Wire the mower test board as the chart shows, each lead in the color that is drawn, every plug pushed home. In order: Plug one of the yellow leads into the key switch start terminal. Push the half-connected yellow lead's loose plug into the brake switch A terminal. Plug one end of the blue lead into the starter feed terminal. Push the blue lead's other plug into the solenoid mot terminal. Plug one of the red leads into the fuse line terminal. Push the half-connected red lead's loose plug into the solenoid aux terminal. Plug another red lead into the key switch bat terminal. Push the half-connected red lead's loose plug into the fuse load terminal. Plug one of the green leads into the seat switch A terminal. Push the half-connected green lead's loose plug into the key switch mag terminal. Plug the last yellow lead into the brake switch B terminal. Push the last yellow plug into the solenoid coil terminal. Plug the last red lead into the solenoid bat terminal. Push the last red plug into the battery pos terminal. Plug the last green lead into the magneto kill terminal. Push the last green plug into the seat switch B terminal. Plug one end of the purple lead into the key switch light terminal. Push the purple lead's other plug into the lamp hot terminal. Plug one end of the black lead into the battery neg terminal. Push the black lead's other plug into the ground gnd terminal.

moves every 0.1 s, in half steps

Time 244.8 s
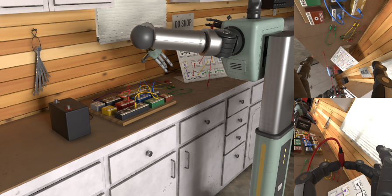C519 R609563775401508488485443581005t500486629i523578645m500510629r477578645e723548711 L510593680522564574432456558126t500576645i523398629m500426647r477398629e491542550

hold
hold
hold
hold
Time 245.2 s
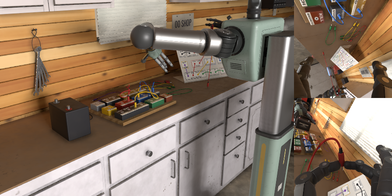C519 R609563775401508488485443581005t500486629i523578645m500510629r477578645e723548711 L510593680522564574432456558126t500576645i523398629m500426647r477398629e491542550

R499496492
hold
hold
R498498496
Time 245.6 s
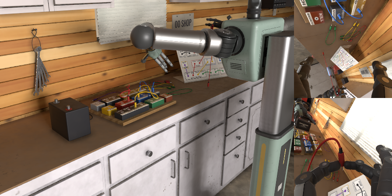C519 R608563774401508488485443581005t500486629i523578645m500510629r477578645e723547711 L510593680522564574432456558126t500576645i523398629m500426647r477398629e491542550

hold
R500498496
R500500496 Lt500497500m500503500
R500508494 Lt500493500m500506500
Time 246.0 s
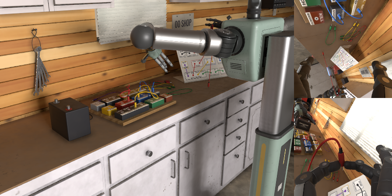C519 R608563774401508488485443581005t500486629i523578645m500510629r477578645e723547711 L510593680522564574432456558126t500574645i523398629m500428647r477398629e491542550

R497518493501498497500 Lt500490500m500509500
R494526491501496497500 Lt500489500m500510500
R493532488503494497500 Lt500490499m500511499
R491540482502492495500 Lt500492499m500510499
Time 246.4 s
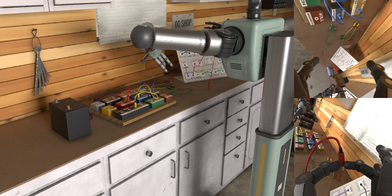C519 R607570772402510484481442580005t500486629i523578645m500510629r477578645e722549712 L510593680522564574432456558102t500562645i523398629m500442647r477398629e491542550

R487542479503490492500 Lt500494500m500510500
R486540477503490492500 Lt500494500m500510500
R486540477503490490500 Lt500494500m500511500
R486540476503490490500 Lt500492500m500512500
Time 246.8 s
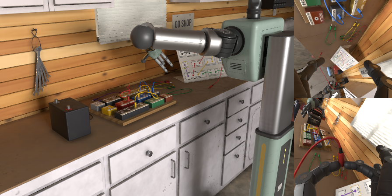C519 R604579769404516478473443577005t500486629i523578645m500510629r477578645e719552714 L510593680522564574432456558087t500556645i523398629m500452647r477398629e491542550

R488540477503488492500 Lt500491500m500512500
R488540477503488492500 Lt500491500m500512500
R486540477503490492500 Lt500491500m500512500
R486540477503490492500 Lt500492500m500512500
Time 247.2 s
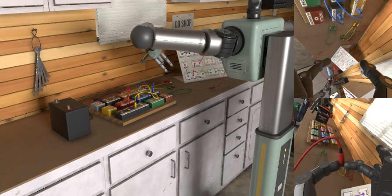C519 R601589764407522470462443573005t500486629i523578645m500510629r477578645e716556717 L510593680522564574432456558061t500546645i523398629m500468647r477398629e491542550

R486540477503490492500 L502498499501502502500t500491500m500512500
R486538477503490492500 L504496505500504506500t500491500m500511500
R488540477503488490500e473516519 L511494515501508513500t500490500m500505500
R488540477503488490500 L517494526505514522500t500489500m500504500
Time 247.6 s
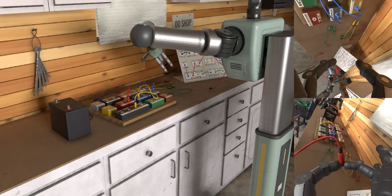C519 R598598759411528463454444569005t500486629i523578645m500510629r477578645e712560720 L511593682521565573436452560042t500538645i523398629m500478647r477398629e491541553

R485538478503490492500 L521494535505518528500t500488500
R480540472503490492500 L528492543504522535500t500488500
R470534465503490492500 L532492545504524537500t500497499m500504499
R461528458504492494500 L533492545505526539500t500494498i500503503m500511497r500503503
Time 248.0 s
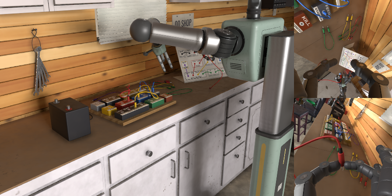C519 R592607753417534457445445563005t500486629i523578645m500510629r477578645e707563723 L517592693516567573464436567027t500526645i523398629m500481646r477398629e490537564

R450522451502492495500 L534494542502526538500t500497500i500499500m500499500r500499500
R442520444502494495500 L538496541502526538500t500497500i500499500m500501500r500500501e510466567
R437518441502494495500 L539498538502526538500t500497500m500494501r500499499
R436518440500494496500 L539498538502526538500t500498500
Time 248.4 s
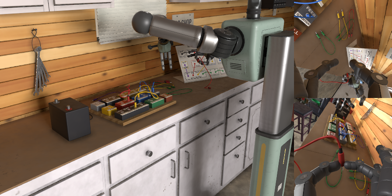C519 R580612741420538453440447559005t500486629i523578645m500510629r477578645e701567726 L526591703511570571498429570023t500523645i523398629m500482646r477398630e492530578

R436516440501494497500 L541500537501526539500m500497501
R437516441503494497500 L542502535500526537500
R441516444503494497500 L546502533500526537500
R447514448502494495500 L548502532500528537500
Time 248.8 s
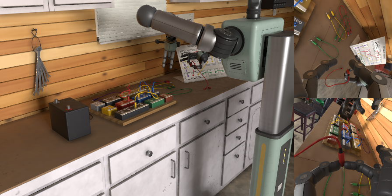C519 R566616729424540449436448556005t500486629i523578645m500510629r477578645e692573729 L535592711505572569533433567025t500522645i523397629m500480647r477397629e497525593

R459510458e465510510 L550504532500528537500
R473506470502498499500 L551508529497528536500
R486504482500498500500 L552510526497526534500e544472564
R494500491 L553512524498524533500
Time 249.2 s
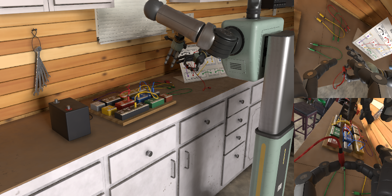C519 R561618724425541448434448554005t500486629i523578645m500510629r477578645e687574731 L545594717500574568559445559025t500522645i523397629m500480647r477397629e506519607

L549518519499522529500
L541522511498516520500
L532522504498510512500
L521518498500506506500
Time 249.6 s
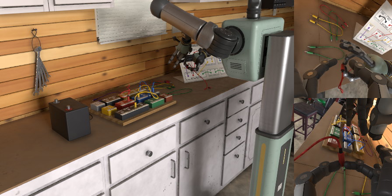C519 R561618724425541448434448554005t500486629i523578645m500510629r477578645e687575731 L554599721497574567575458551025t500522645i523397629m500480647r477397629e513517617

L511512495
hold
hold
hold
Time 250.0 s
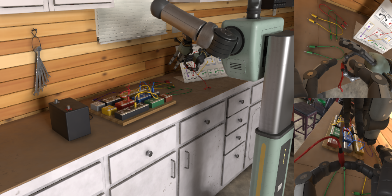C519 R561618724425541448434448554005t500486629i523578645m500510629r477578645e687575731 L555601721497574567575458551025t500522645i523397629m500480647r477397629e513518618

hold
hold
L498498494
R501500497
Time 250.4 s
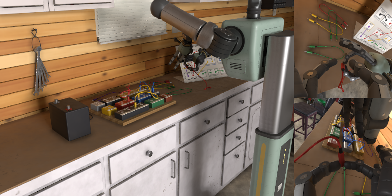C519 R561618724425541448434448554005t500486629i523578645m500510629r477578645e687575731 L555601721497574567575458551025t500522645i523397629m500480647r477397629e513518618

hold
hold
hold
hold
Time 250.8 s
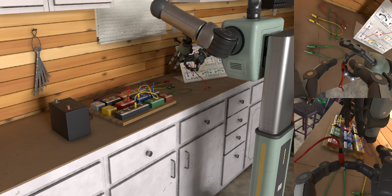C519 R561618724425541448434448554005t500486629i523578645m500510629r477578645e687575731 L555601721497574567575458551025t500522645i523397629m500480647r477397629e513518618

hold
hold
hold
hold
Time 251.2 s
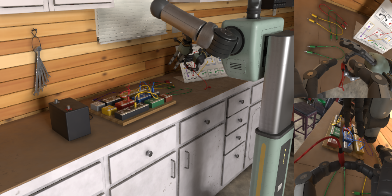C519 R561618724425541448434448554005t500486629i523578645m500510629r477578645e687575731 L555601721497574567575458551025t500522645i523397629m500480647r477397629e513518618

hold
hold
hold
hold
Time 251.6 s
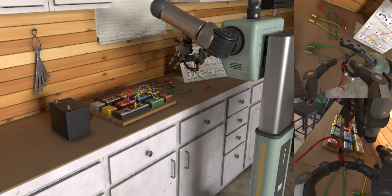C519 R561618724425541448434448554005t500486629i523578645m500510629r477578645e687575731 L555601721497574567575458551025t500522645i523397629m500480647r477397629e513518618

hold
hold
hold
hold
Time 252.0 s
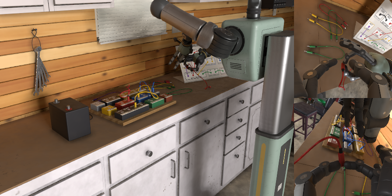C519 R561618724425541448434448554005t500486629i523578645m500510629r477578645e687575731 L555601721497574567575458551025t500522645i523397629m500480647r477397629e513518618

hold
hold
hold
Rt500508496m500485488
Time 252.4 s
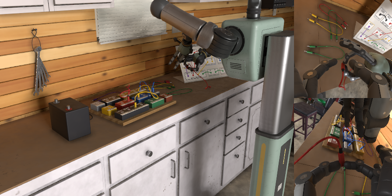C519 R561618724425541448434448554005t500486629i523578645m500510629r477578645e687575731 L555601721497574567575458551025t500522645i523397629m500480647r477397629e513518618

hold
hold
hold
hold
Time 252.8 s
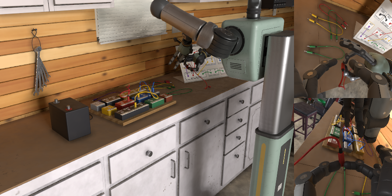C519 R561618724425541448434448554005t500486629i523578645m500509629r477578645e687575731 L555601721497574567575458551025t500522645i523397629m500480647r477397629e513518618

hold
hold
hold
hold
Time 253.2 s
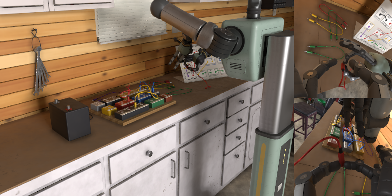C519 R561618724425541448434448554005t500486629i523578645m500509629r477578645e687575731 L555601721497574567575458551025t500522645i523397629m500480647r477397629e513518618

hold
hold
hold
hold
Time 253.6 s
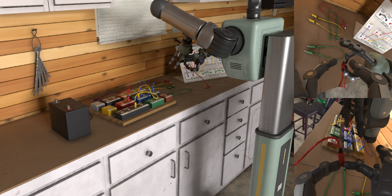C519 R561618724425541448434448554005t500486629i523578645m500509629r477578645e687575731 L555601721497574567575458551025t500522645i523397629m500480647r477397629e513518618

hold
hold
hold
hold
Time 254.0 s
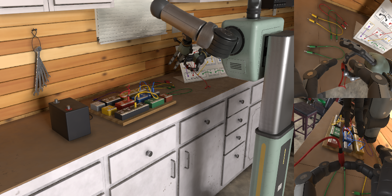C519 R561618724425541448434448554005t500486629i523578645m500509629r477578645e687575731 L555601721497574567575458551025t500522645i523397629m500480647r477397629e513518618

hold
hold
hold
hold
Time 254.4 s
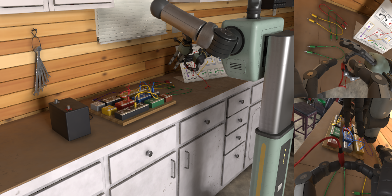C519 R561618724425541448434448554005t500486629i523578645m500509629r477578645e687575731 L555601721497574567575458551025t500522645i523397629m500480647r477397629e513518618

hold
hold
hold
hold
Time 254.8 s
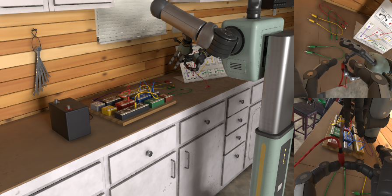C519 R561618724425541448434448554005t500486629i523578645m500509629r477578645e687575731 L555601721497574567575458551025t500522645i523397629m500480647r477397629e513518618

hold
hold
hold
hold
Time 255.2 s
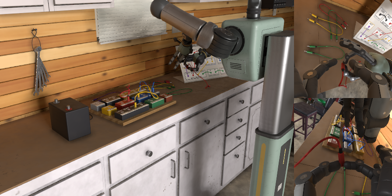C519 R561618724425541448434448554005t500486629i523578645m500509629r477578645e687575731 L555601721497574567575458551025t500522645i523397629m500480647r477397629e513518618

hold
hold
hold
hold
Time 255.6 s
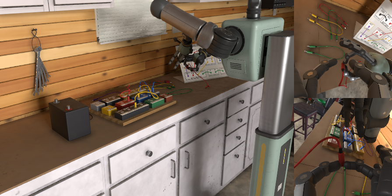C519 R561618724425541448434448554005t500486629i523578645m500509629r477578645e687575731 L555601721497574567575458551025t500522645i523397629m500480647r477397629e513518618

hold
hold
hold
hold
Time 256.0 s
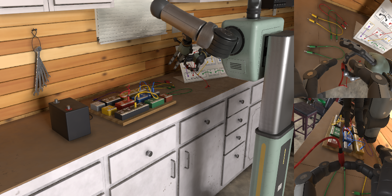C519 R561618724425541448434448554005t500486629i523578645m500509629r477578645e687575731 L555601721497574567575458551025t500522645i523397629m500480647r477397629e513518618

hold
hold
hold
hold
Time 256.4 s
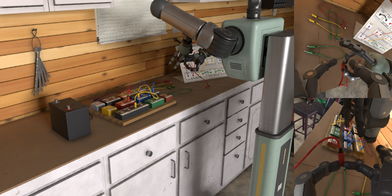C519 R561618724425541448434448554005t500486629i523578645m500509629r477578645e687575731 L555601721497574567575458551025t500522645i523397629m500480647r477397629e513518618

hold
hold
hold
hold
